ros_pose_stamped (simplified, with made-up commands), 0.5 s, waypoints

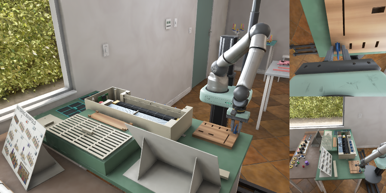R 398 231 28, 0 1 -100, 0 -100 -1, 26. Base. Camera 1522 414 688, -74 -54 -40, -58 82 -2
pose: {position: {x: 0.3983, y: 0.2311, z: 0.0276}, orientation: {x: -1.000, y: 0.001, z: 0.000, w: 0.006}}
gripper: {position: 0.0259}
base: {forward: 0.0000, left: 0.0000, turn_left: 0.000}

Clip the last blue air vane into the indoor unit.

pose: {position: {x: 0.3987, y: 0.2307, z: 0.0275}, orientation: {x: -1.000, y: 0.001, z: -0.001, w: 0.006}}
gripper: {position: 0.0000}
base: {forward: 0.0000, left: -0.0001, turn_left: 0.000}
